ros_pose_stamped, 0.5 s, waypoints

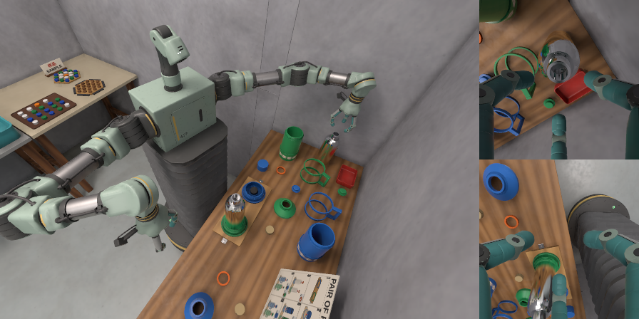R 370 -329 343, 0 0 -100, -89 46 0, 61, tips 0 -39 146, 33 19 146, -34 20 146. L 501 622 299, -1 0 -100, -12 99 0, 62, tips 0 39 147, 33 -20 147, -34 -19 147. Base. Camera 698 -355 1025, -42 47 -78, 71 70 4
right_pose: {position: {x: 0.3697, y: -0.3291, z: 0.3427}, orientation: {x: 0.518, y: -0.855, z: -0.001, w: 0.000}}
right_gripper: {position: 0.0613}
right_thumb: {thumb_x: 0.0000, thumb_y: -0.0386, thumb_z: 0.1460}
right_index: {index_x: 0.0332, index_y: 0.0189, index_z: 0.1461}
right_middle: {middle_x: -0.0337, middle_y: 0.0198, middle_z: 0.1465}
left_pose: {position: {x: 0.5009, y: 0.6224, z: 0.2992}, orientation: {x: 0.062, y: -0.998, z: -0.002, w: 0.004}}
left_gripper: {position: 0.0617}
left_thumb: {thumb_x: 0.0000, thumb_y: 0.0390, thumb_z: 0.1470}
left_index: {index_x: 0.0335, index_y: -0.0195, index_z: 0.1471}
left_middle: {middle_x: -0.0336, middle_y: -0.0194, middle_z: 0.1468}
base: {forward: 0.0000, left: 0.0000, turn_left: 0.000}

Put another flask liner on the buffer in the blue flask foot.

right_pose: {position: {x: 0.3698, y: -0.3288, z: 0.3427}, orientation: {x: 0.518, y: -0.855, z: 0.000, w: 0.000}}
right_gripper: {position: 0.0616}
right_thumb: {thumb_x: 0.0000, thumb_y: -0.0387, thumb_z: 0.1460}
right_index: {index_x: 0.0333, index_y: 0.0189, index_z: 0.1460}
right_middle: {middle_x: -0.0337, middle_y: 0.0201, middle_z: 0.1464}
left_pose: {position: {x: 0.4999, y: 0.6220, z: 0.2247}, orientation: {x: 0.062, y: -0.998, z: 0.001, w: -0.001}}
left_thumb: {thumb_x: 0.0000, thumb_y: 0.0386, thumb_z: 0.1470}
left_index: {index_x: 0.0336, index_y: -0.0196, index_z: 0.1470}
left_middle: {middle_x: -0.0337, middle_y: -0.0191, middle_z: 0.1467}
base: {forward: -0.0001, left: 0.0000, turn_left: 0.000}
